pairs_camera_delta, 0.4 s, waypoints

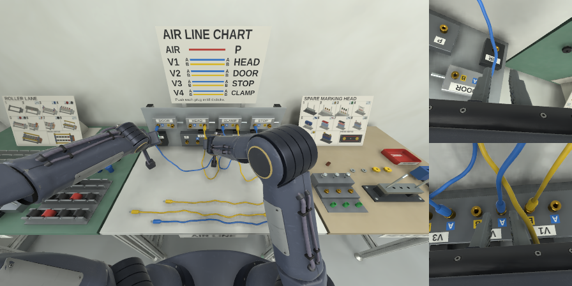R 2 5 775, -1 -2 100, -100 2 -1, 25. L -276 3 614, -20 7 98, -92 33 -21, 25. Base. Camera 626, 0 -74 -67

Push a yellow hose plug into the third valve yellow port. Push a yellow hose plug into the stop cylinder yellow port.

R: position x=+9 y=+5 z=-124 rotation rx=-1.4 ry=+7.1 rz=+8.1 | L: position x=+17 y=+32 z=-13 rotation rx=-1.3 ry=-6.9 rz=-7.2 | base forward=+0 left=+0 turn_left=+0.0
